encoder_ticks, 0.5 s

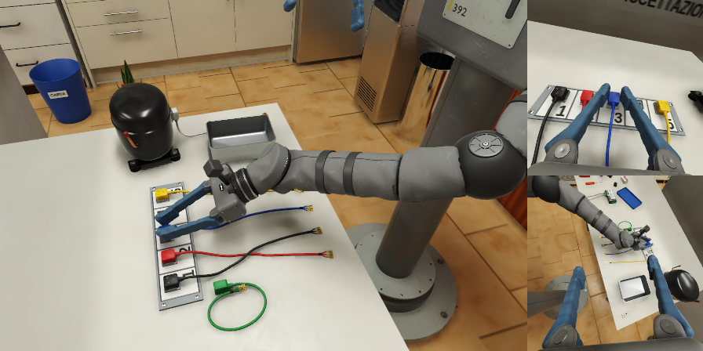R joints 75 51 -46 141 -127 100 -21, 419 -92 355, 44 52 -73, 89 -34 30, 124. L joints 66 10 -95 60 9 -46 -76, 805 2 42, 90 -18 -41, -19 -98 0, 21. Camera 828 480 623, -31 -63 -71, -90 44 1
2906,2631,1524,3650,598,3187,1814,124,2796,2166,968,2729,2155,1526,1184,21

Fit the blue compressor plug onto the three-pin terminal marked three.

2907,2630,1524,3650,598,3187,1814,124,2859,2156,942,2722,2387,1514,1051,31
